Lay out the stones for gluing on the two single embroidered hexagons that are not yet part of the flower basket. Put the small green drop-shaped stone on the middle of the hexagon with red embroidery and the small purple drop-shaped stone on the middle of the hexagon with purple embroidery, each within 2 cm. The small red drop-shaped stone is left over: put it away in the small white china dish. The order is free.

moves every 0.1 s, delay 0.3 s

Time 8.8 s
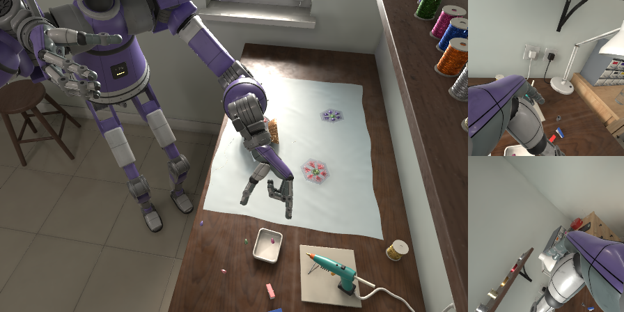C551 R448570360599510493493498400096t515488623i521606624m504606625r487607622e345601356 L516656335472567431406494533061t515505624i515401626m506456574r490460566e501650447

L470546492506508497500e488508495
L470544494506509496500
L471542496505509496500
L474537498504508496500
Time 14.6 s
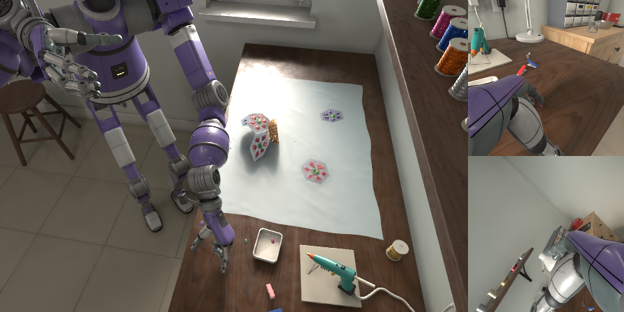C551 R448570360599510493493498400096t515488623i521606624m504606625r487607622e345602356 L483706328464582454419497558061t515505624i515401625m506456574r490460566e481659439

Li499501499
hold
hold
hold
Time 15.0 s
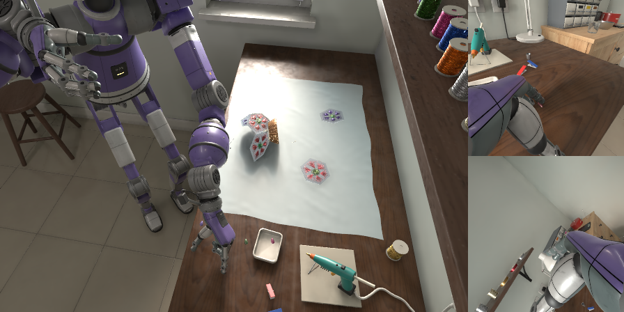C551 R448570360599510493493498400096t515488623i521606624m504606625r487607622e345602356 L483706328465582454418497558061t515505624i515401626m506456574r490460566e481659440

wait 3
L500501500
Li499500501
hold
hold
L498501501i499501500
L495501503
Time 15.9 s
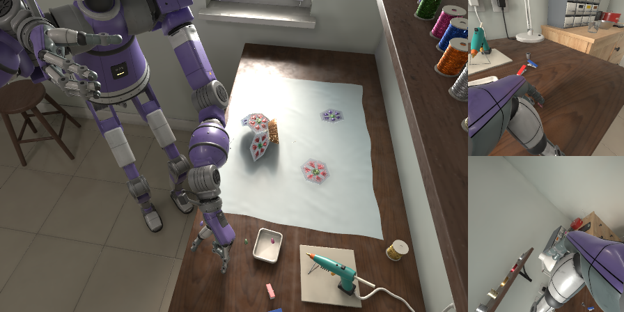C551 R448570360599510493493498400096t515488623i521606624m504606625r487607622e345602356 L483706328464582454419497558061t515505624i515401625m506456574r490460566e481659440

L490501506
L486501509i500502500
L482500512
L478500514i500502500
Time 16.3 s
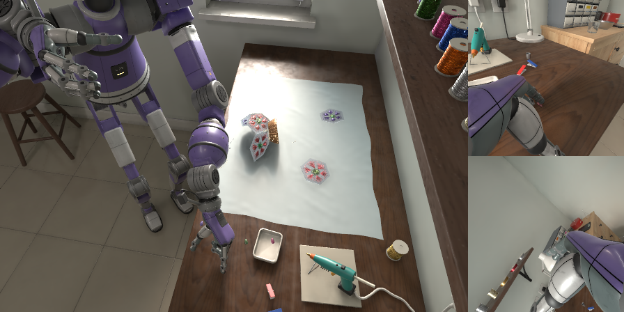C551 R448570360599510493493498400096t515488623i521606624m504606625r487607622e345602356 L481706329465582454418497558062t515505624i515400625m506456574r490460566e481661441

L476500515
L476501515
L479500513
L482500511
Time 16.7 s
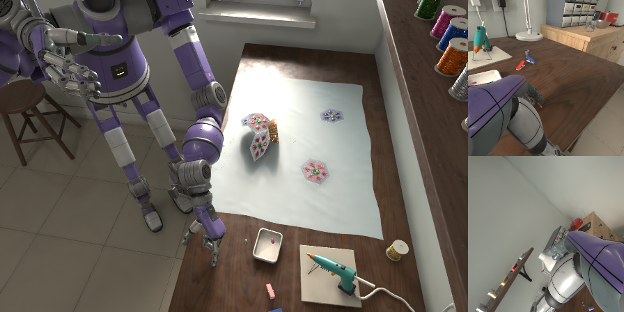C551 R448570360599510493493498400096t515488623i521606624m504606625r487607622e345602356 L475706333465582454418497558061t515505624i515402625m506456574r490460566e479664445

L486501508
L490501506
L493500504
L495500503
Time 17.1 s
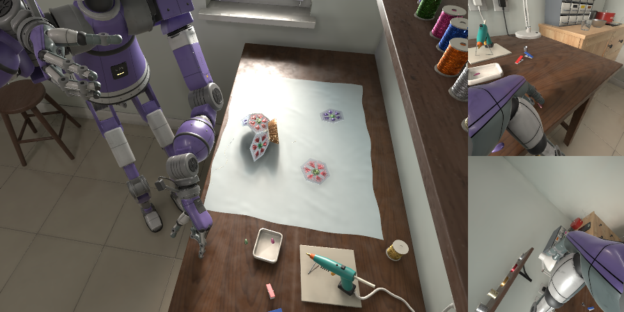C551 R448570360599510493493498400096t515488623i521606624m504606625r487607622e345602356 L465706339465582454418497558061t515505624i515402625m506456574r490460566e476669450

L497501502
hold
hold
hold
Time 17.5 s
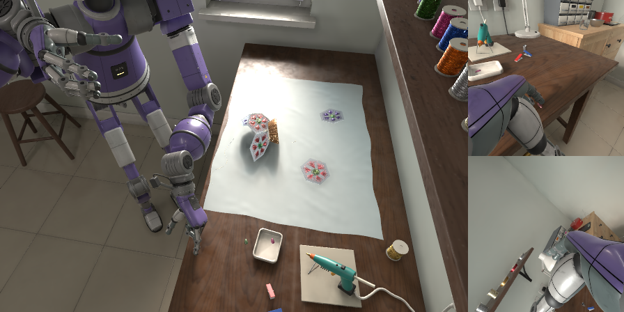C551 R448570360599510493493498400096t515488623i521606624m504606625r487607622e345602356 L463706341465582454418497558061t515505624i515402625m506456574r490460566e475670451

Li500500501
hold
L499500500
L497501501
L494501503
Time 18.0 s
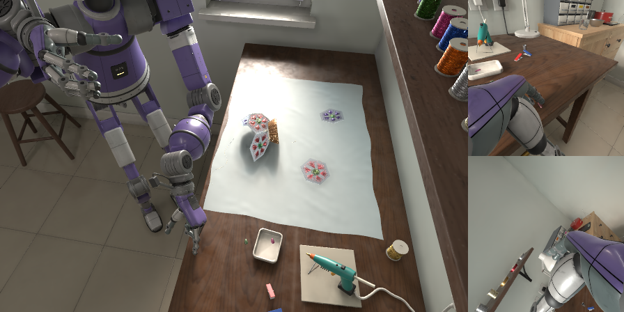C551 R448570360599510493493498400096t515488623i521606624m504606625r487607622e345602356 L462706341464582454418497558061t515505624i515402626m506456574r490460566e475670451

L490501505i500500499
L488500506i499501499
L490500505i499501499
L492501503i499499498
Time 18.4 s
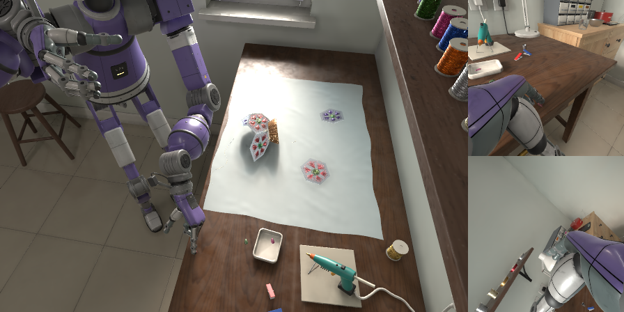C551 R448570360599510493493498400096t515488623i521606624m504606625r487607622e345602356 L460706342465582454418497558061t515505624i516401626m506456574r490460566e474671452

L495501502i499497497
L497500501i500497496
L499500501i500496497
Li500497500
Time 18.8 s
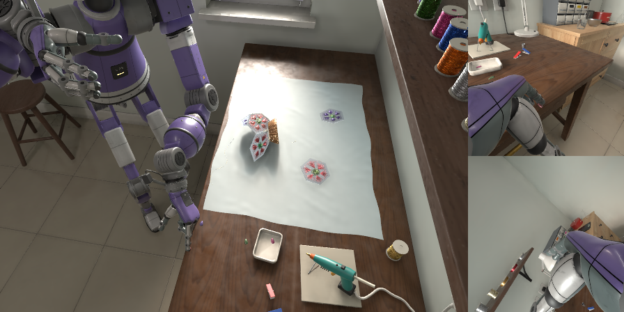C551 R448570360599510493493498400096t515488623i521606624m504606625r487607622e345602356 L457706344465582454418497558061t515505624i515402625m506456574r490460566e472672454

Li500500502
Li500503503
L500500500
L500498500
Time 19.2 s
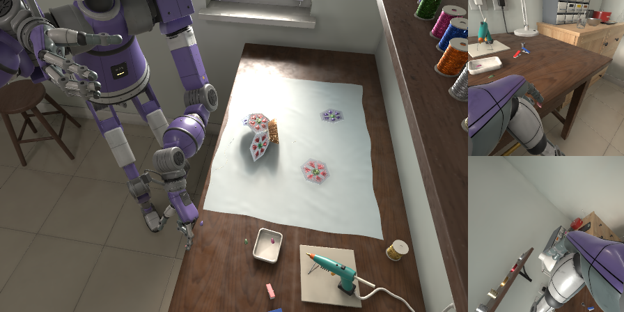C551 R448570360599510493493498400096t515488623i521606624m504606625r487607622e345602356 L457706344464582455418497558063t515505624i515399624m506456574r490460566e472672454

L500496500t499498500i500502500
L501493500t499495500i500504500
L502491500t500495500i500504500
L504490500t500495500i500504500
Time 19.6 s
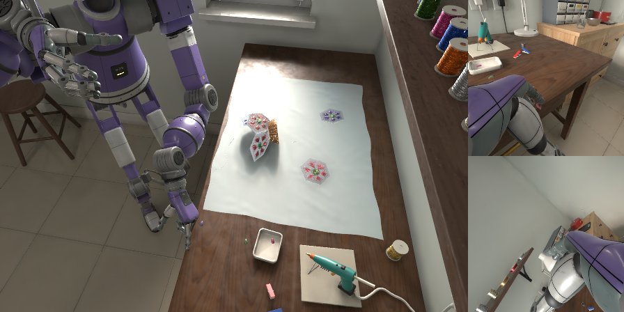C551 R448570360599510493493498400096t515488623i521606624m504606625r487607622e345602356 L457705344464582455418496558061t515505624i515402626m506456574r490460566e472672454

L505491500t500496500i500504500
L505493501t500492501i500507501m500500499
L505494501t500499500i500499500m500501500
Lt500495500i500504500m500501500
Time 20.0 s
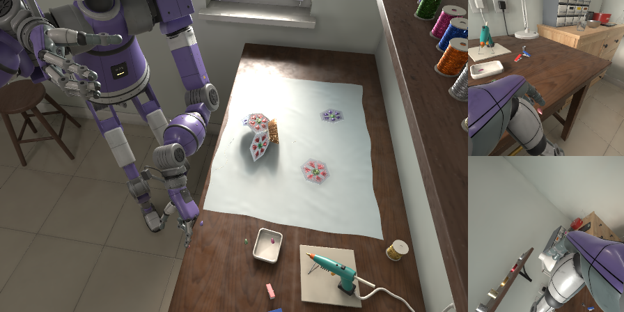C551 R448570360599510493493498400096t515488623i521606624m504606625r487607622e345602356 L458701344464582455418497558051t515498624i515408626m506456574r490460566e473671453

L501498500t501486500i501513500m500500498r500500498
Lt500502500i500498500m500499500r501500500
Li500496499r500500501
Li500492499r500500501
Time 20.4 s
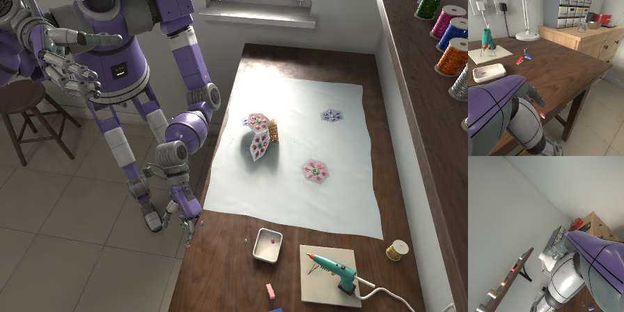C551 R448570360599510493493498400096t515488623i521606624m504606625r487607622e345602356 L459700344464582455418497558040t515491625i515415626m506457574r490460566e474671454

L500502500500499498500t500498499i500502499
L500504498499496492500t500491500i500505500
L499506497497493486500t500489500i500509500
L499507497496492484500t500499500i500502500
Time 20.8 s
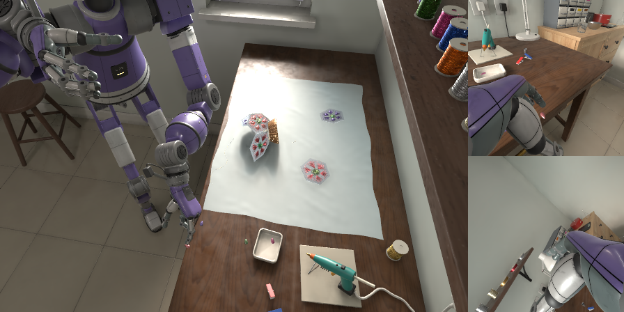C551 R448570360599510493493498400096t515488623i521606624m504606625r487607622e345602356 L459700344465582454418497557047t515495625i515411625m506456574r490460566e474671454

L500506497496493484500t500496500i500506500m500500499r500500499
L500507497496493484500t500499500i500503500m500501500r500501500
L500506497496492484500t500493500i500509500r500500501e488499492
L500506497496492484500t500497500i500505500m500500501r500500501e493496488
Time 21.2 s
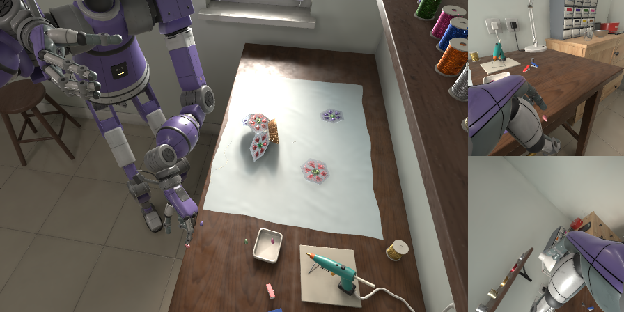C551 R448570360599510493493498400096t515488623i521606624m504606625r487607622e345602356 L460702343484585449415514550036t515488625i515417625m506456574r490460566e469672453

L501505497496493484500t500496500i500505500e496493485
L501506497496493484500t500496500i500505500e495491483
L502505497496492484500t500496500i500505500e492490480
L502505497497492484500t500495500i500505500e489489479
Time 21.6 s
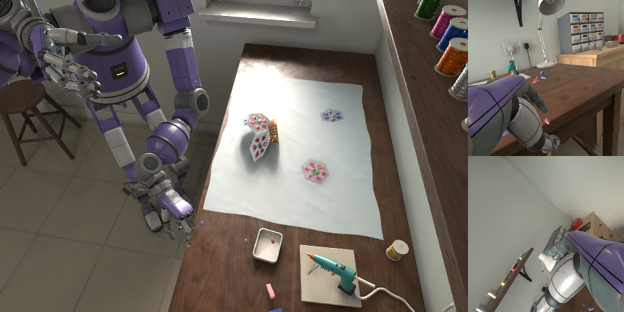C551 R448570360599510493493498400096t515488623i521606624m504606625r487607622e346602355 L461705341512582443416539538027t515483625i515425625m506457574r490460566e464671448

L501505497497493484500t500495500i500505500e485488478
L501505497496493484500t500495500i500505500e480486477
L502504498497494486500t500495500i500505500e478486479
L503502498498496493500t500495500i500505500e487491487
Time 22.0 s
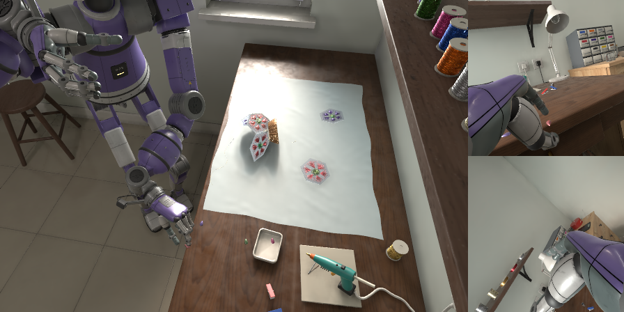C551 R448570360599510493493498400096t515488623i521606624m504606625r487607622e346602355 L463707340536573442424559527018t515477625i515431626m506456574r490460566e460667440

L502502499t500498499i500502499
L501504500t500494498i500506498m500500499r500500499
L500504500501500500500t500499500i499500500m500500499e499497497
L500504500t500496500i500503500e499497497
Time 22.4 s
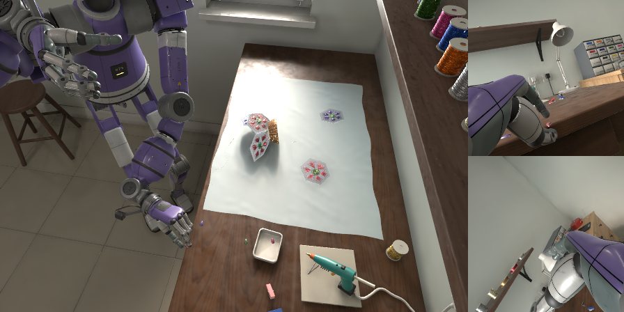C551 R448570360599510493493498400096t515488623i521606624m504606625r487607622e345602356 L464708339549565442431569520010t515472625i516436625m506456575r490460566e454663434

L500502500t501494499i501506499m500500497r500500497e500498498
L500502500t501490497i502511497
Lt500496499i501505499m500500497r500500497
L501501500i500504499m500500497r500500497
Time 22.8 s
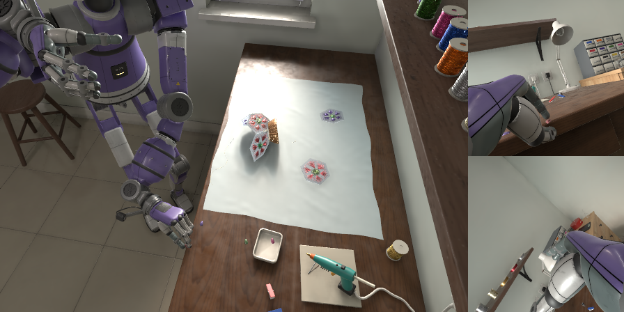C551 R448570360599510493493498400096t515488623i521606624m504606625r487607622e345602356 L464709339549565442431569520004t515467624i516440625m506456573r490460565e453662433

L501500500t500499500m500500497
L502500500m500500497r500499498
L502499499t500497499
Lt500496499i500504499r500499499
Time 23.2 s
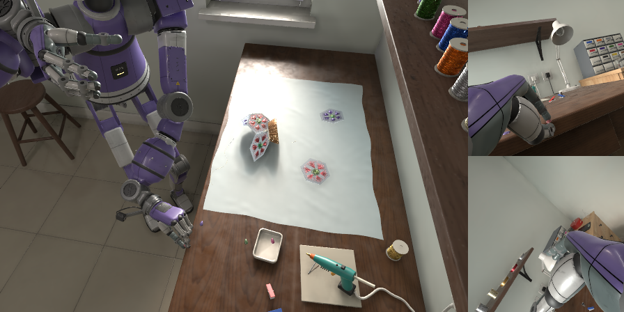C551 R448570360599510493493498400096t515488623i521606624m504606625r487607622e345602356 L464709339549565442431569520000t516464623i516442624m506456569r490460561e453662433

L501499500t501495499i501505499m500500498r500499498
L500499500
L500499500i501505498m500500497r500499498
L499498500t500495499i501506498m500499498r500499498
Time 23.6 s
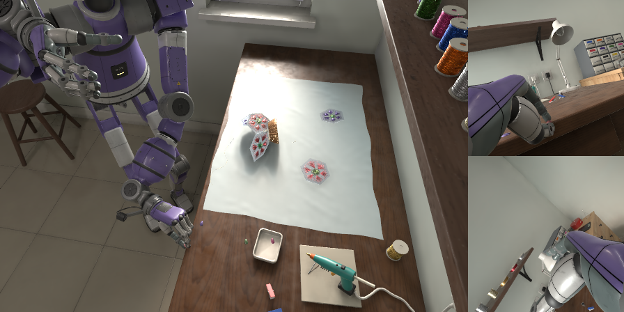C551 R448570360599510493493498400096t515488623i521606624m504606625r487607622e345602356 L465708339549566442431569521000t516462623i516444624m506456567r490458559e454662433

L499497500t500497499i500503499m500499498
Lt499500500i499499501
L500498500m500500501r500501501
L499497500i500501500m500501502r500501502
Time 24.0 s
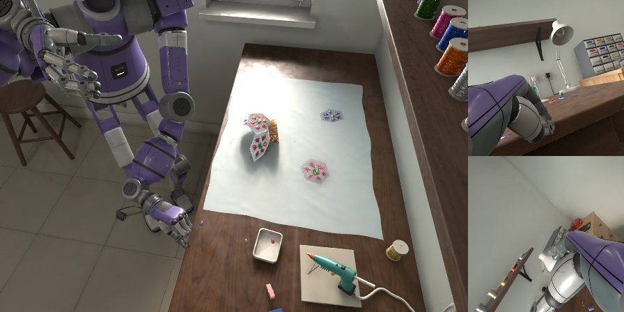C551 R448570360599510493493498400096t515488623i521606624m504606625r487607622e345602356 L464707339549566442431569521000t516461623i517446624m506455564r490457557e455662433

L499495500m500501503
L500494500i500502499
L502494500r500500501
L505494499
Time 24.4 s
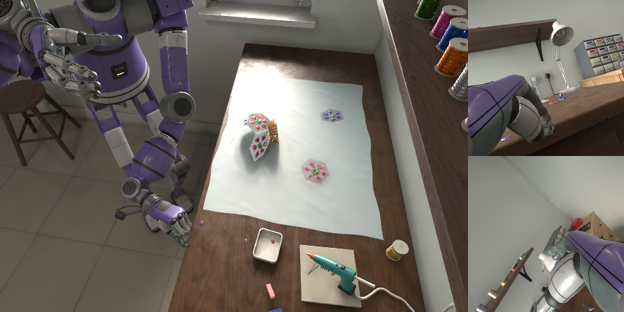C551 R448570360599510493493498400096t515488623i521606624m504606625r487607622e345602356 L464706339549566442431569521000t515461623i516445624m507456565r490458558e455662433

L510494498t500499500i500501500
L515495498
L515497498e514497499
L509498499e509497498
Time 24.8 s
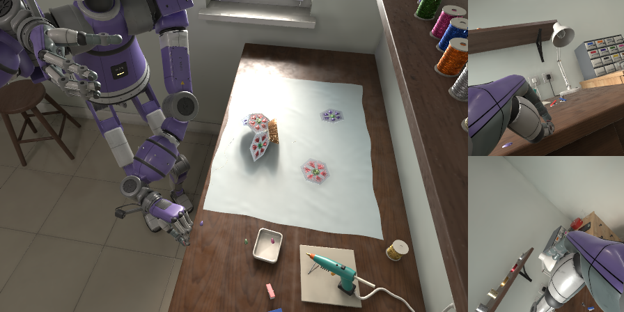C551 R448570360599510493493498400096t515488623i521606624m504606625r487607622e345602356 L466703339549566442431569521000t515462623i516446624m507456567r490458559e459662434

hold
hold
hold
L508497499500501502500
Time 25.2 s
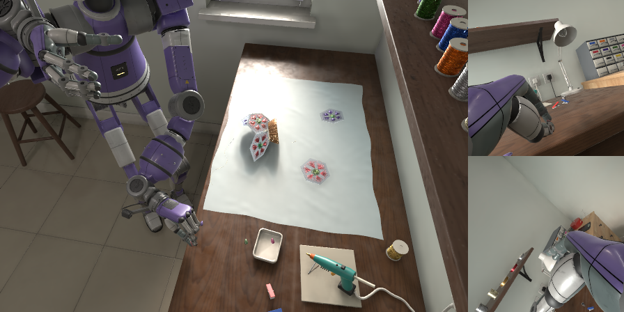C551 R448570360599510493493498400096t515488623i521606624m504606625r487607622e345602356 L470703338549566442431569521000t515461623i516445624m507456567r490458559e462662433

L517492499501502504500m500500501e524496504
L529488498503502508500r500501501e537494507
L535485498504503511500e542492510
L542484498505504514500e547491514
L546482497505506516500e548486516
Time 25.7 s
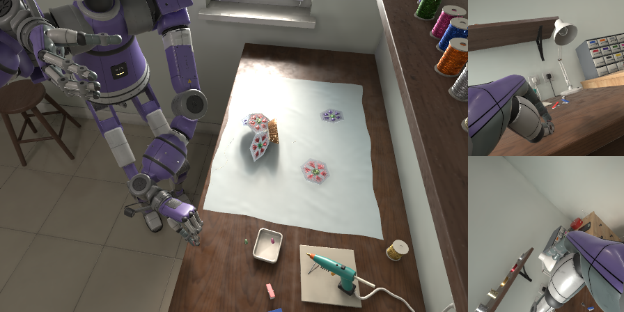C551 R448570360599510493493498400096t515488623i521606624m504606625r487607622e345601356 L475701338545568442429567522000t515461623i516445624m507456567r490458559e470660435

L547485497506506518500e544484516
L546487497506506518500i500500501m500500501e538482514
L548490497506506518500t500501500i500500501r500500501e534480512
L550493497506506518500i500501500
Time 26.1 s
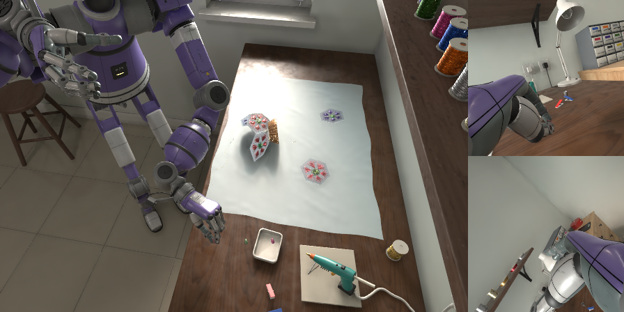C551 R448570360599510493493498400096t515488623i521606624m504606625r487607622e345602356 L489696337529578445420551530000t515461623i516445624m507456567r490459560e485657439

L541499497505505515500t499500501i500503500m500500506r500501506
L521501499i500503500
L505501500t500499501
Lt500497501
